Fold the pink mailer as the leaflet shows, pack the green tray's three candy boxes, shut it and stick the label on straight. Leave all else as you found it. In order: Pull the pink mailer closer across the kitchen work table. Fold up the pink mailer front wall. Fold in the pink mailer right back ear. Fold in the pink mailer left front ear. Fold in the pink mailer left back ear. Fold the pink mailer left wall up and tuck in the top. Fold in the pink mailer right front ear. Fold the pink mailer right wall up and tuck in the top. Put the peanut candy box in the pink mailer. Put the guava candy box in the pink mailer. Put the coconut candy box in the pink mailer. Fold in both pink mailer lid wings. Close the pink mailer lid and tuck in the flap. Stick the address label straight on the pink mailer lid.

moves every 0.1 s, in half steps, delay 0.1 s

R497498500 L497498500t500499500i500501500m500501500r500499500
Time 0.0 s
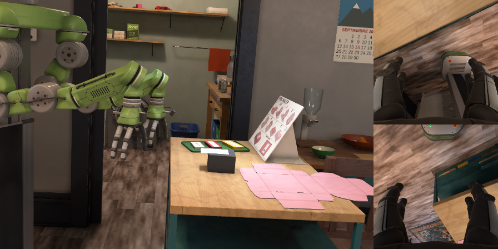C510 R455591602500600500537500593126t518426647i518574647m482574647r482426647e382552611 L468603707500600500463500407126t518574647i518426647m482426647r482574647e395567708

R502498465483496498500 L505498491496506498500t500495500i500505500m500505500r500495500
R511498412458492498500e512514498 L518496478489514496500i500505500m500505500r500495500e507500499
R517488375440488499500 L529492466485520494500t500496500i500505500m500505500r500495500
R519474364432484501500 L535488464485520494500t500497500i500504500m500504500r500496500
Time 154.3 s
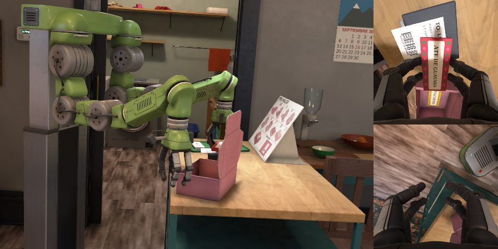C510 R493597552500600501451499587039t518472646i518528647m482528647r482472647e435561596 L536599676501600501596500473049t518532646i518467646m482467646r482532646e466557703

L452498418498512501500
L456498414498508501500
L461498413
L468498413
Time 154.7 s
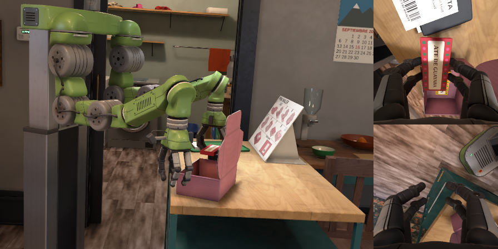C510 R493597552500600501451499587039t518472646i518528647m482528647r482472647e435561596 L526599659500600501594500465049t518532646i518467646m482467646r482532646e463556698

L474502413
L481506413
L496514416
L509524426499502498500
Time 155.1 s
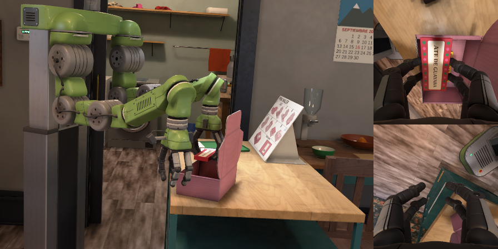C510 R493597552500600501451499587039t518472646i518528647m482528647r482472647e435561596 L520599640500600501593501464049t518532646i518467646m482467646r482532646e464555689

L513544449
L509558472
L504562492
L501554502
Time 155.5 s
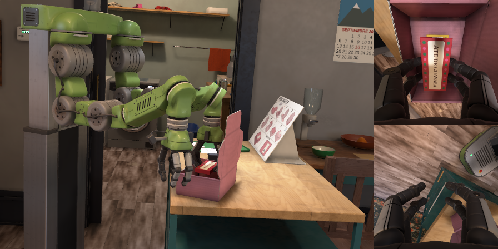C510 R493597552500600501451499587039t518472646i518528647m482528647r482472647e435561596 L522608627500600501593501464049t518532646i518467646m482467646r482532646e468558681

L499544506
L501532504
L500518503
hold
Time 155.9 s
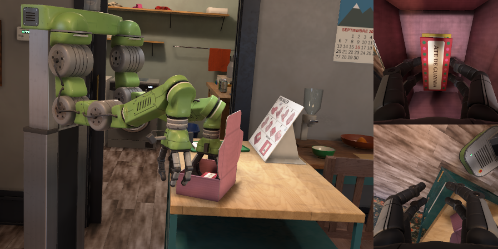C510 R493597552500600501451499587039t518472646i518528647m482528647r482472647e435561596 L523618627500600501593500463049t518532646i518467646m482467646r482532646e468563681

hold
hold
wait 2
L499498506
hold
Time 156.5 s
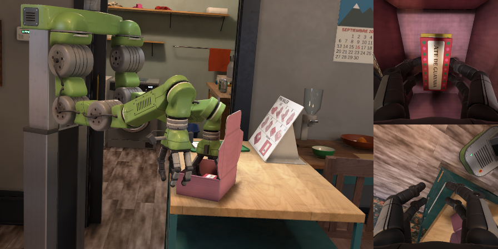C510 R493597552500600501451499587039t518472646i518528647m482528647r482472647e435561596 L523619627500600501593500464049t518532646i518467646m482467646r482532646e468563681

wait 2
Lt500494499i500509499m500509499r500492499
Lt500501500i500501500m500501500r500499500
Li500499500m500499500r500501500
Lt500501500i500499500m500499500r500501500
Lt500501500i500498500m500498500r500502500
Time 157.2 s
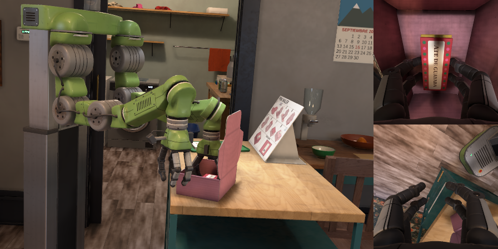C510 R493597552500600501451499587039t518472646i518528647m482528647r482472647e435561596 L523619627500600501593500464053t518534646i518465647m482465647r482534647e468563681

Lt500502500i500498500m500498500r500502500
Lt500509500i500492500m500492500r500509500
Lt500509500i500492500r500509500
hold
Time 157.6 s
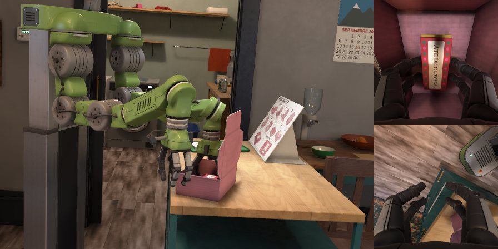C510 R493597552500600501451499587039t518472646i518528647m482528647r482472647e435561596 L523619627500600501593500464064t518540647i518460647m482460647r482539647e468563681

hold
hold
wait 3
L498476504
L498436504
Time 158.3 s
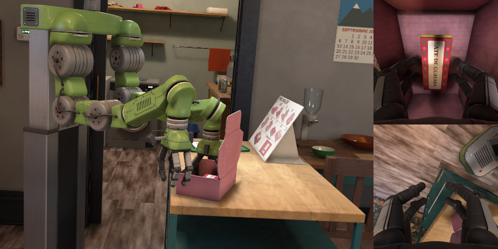C510 R493597552500600501451499587039t518472646i518528647m482528647r482472647e435561596 L523619627500600501593500464072t518544647i518456647m482457647r482544646e468563681

L496410511
L492414525
L489436550
L489460578
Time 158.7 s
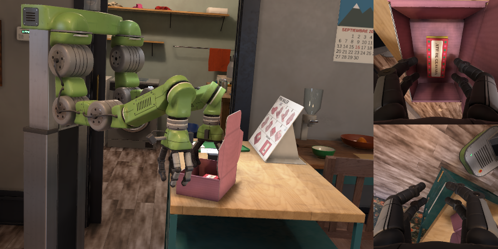C510 R493597552500600501451499587039t518472646i518528647m482528647r482472647e435560596 L522604629501600500593499463072t518544647i518456647m482456647r482544646e467556683

L497480595
L513492602
L526500602
L534502599501498502500
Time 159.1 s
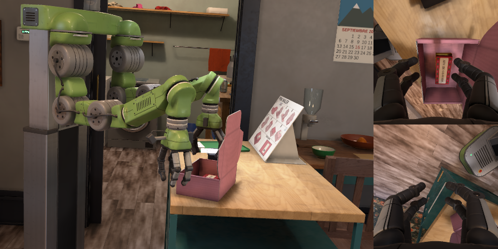C510 R493597552500600501451499587039t518472646i518528647m482528647r482472647e435560596 L522598647501600500593499464072t518544647i518456647m482456647r482544646e463555693

L540502597501494502500
L544500596501492502500
L549498592502490499500
L549498589502488499500
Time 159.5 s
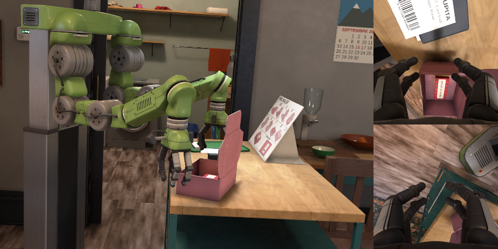C510 R493597552500600501451499587039t518472646i518528647m482528647r482472647e435561595 L531598667500600500594500467072t518544647i518456647m482456647r482544646e464557701

L547498590502486499500
L544500593502486499500
L534500596502488499500
L521500599500488500500
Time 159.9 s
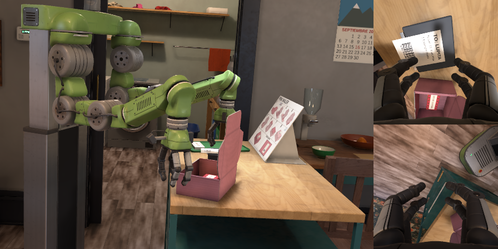C510 R493597552500600501451499587039t518472646i518528647m482528647r482472647e435561596 L541598686500600500597500476072t518544647i518456647m482456647r482544646e469557706

L511498602500488500500
L505498601502488499500
L502500601502488499500
L502502601502486499500
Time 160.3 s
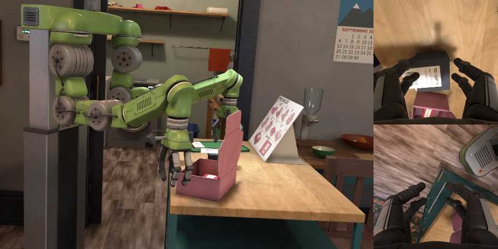C510 R493597552500600501451499587039t518472646i518528647m482528647r482472647e435561596 L545598708500600500599500484072t518544647i518456647m482456647r482544646e471557713

L496500601502486499500
L487500601502488499500
L478500600500488500500
L474500601501488502500
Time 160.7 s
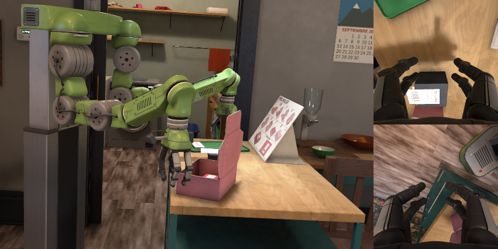C510 R493597552500600501451499587039t518472646i518528647m482528647r482472647e435561596 L544599729500600500600500494072t518544647i518456647m482456647r482544646e470558720

L471500601503488500500
L468500598503488500500
L462502593500486500500
L452502587500486500500
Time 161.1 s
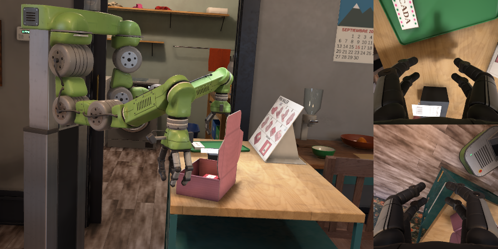C510 R493597552500600501451499587039t518472646i518528647m482528647r482472647e435561595 L538599750500600500600500503072t518544647i518456647m482456647r482544646e468559727

L443504585502488499500
L437506582503488500500
L436506580501488502500
L436506580501488502500
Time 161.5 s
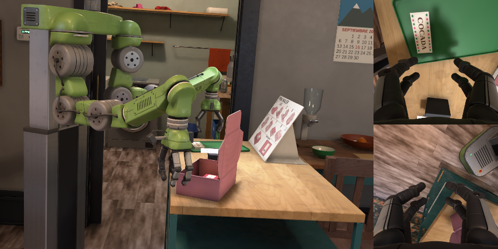C510 R493596552500600501451499587039t518472646i518528647m482528647r482472647e435561595 L527600769500600500599500513072t518544647i518456647m482456647r482544646e463560733

L451506563500490500500
L474502531
L492498506503498500500
hold
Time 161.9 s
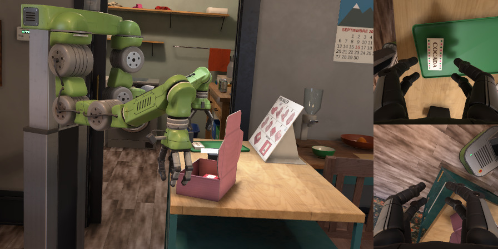C510 R493596553500600501451499587039t518472646i518528647m482528647r482472647e436561595 L518602781500600499598500519072t518544647i518456647m482456647r482544646e459561736

hold
hold
hold
hold
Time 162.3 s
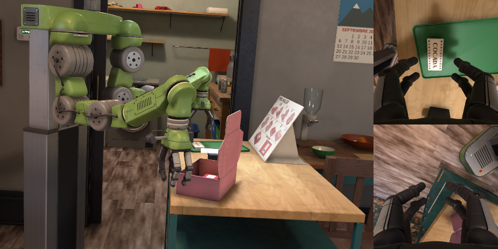C510 R493597552500600501451499587039t518472646i518528647m482528647r482472647e436561595 L518602781500600501598500520072t518544647i518456647m482456647r482544646e459562736

L499500498
L497500497
hold
Le511526507
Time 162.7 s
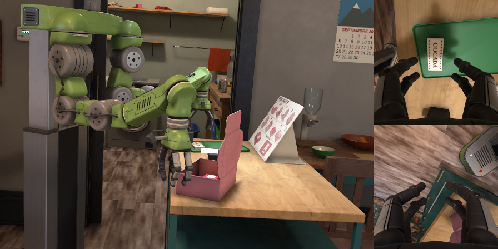C510 R493596552500600501451499587039t518472646i518528647m482528647r482472647e436561595 L518602781500600501598500520072t518544647i518456647m482456647r482544646e459562736

hold
L498504501t500498500i500502500m500502500r500498500
L498534501t500496500i500506500m500506500r500494500
L498566501497500500500t500498500i500502500m500502500r500498500
L497580500
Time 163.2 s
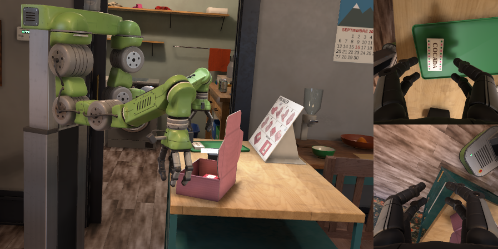C510 R493596552500600501451499587039t518472646i518528647m482528647r482472647e436561595 L518604781500600501598500520068t518542647i518458647m482458647r482542646e459564736

L498574501t500501500m500498500
L497560500r500501500
L497544500
L499524498e499520498
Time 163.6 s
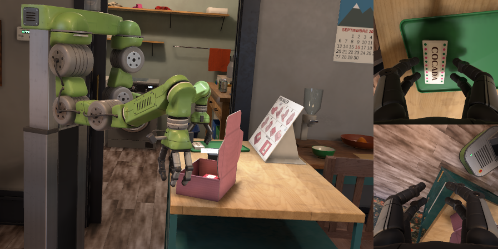C510 R493596552500600501451499587039t518472646i518528647m482528647r482472647e436561595 L518620781499600499598501520067t518542647i518459647m482459647r482541646e458573735

Re502500499 Le500514500
Lr500501500
L497500500
Lt500497500i500503500m500503500r500497500
